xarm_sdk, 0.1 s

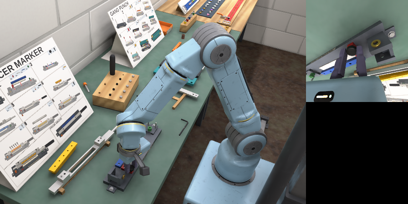R 378 261 901, 0 0 -100, 33 94 0, 22. Base. Camera 85 862 1717, 28 -73 -62, -90 -42 9
arm.set_servo_cartesian([377.8, 261.1, 900.6, 179.8, 0.0, 160.7])
arm.set_gripper_position(262)
base.move(0.0, 0.0, 0.0)

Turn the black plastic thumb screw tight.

arm.set_servo_cartesian([383.1, 257.8, 900.6, 179.8, 0.0, 132.2])
arm.set_gripper_position(1)
base.move(0.0, -0.2, 0.0)
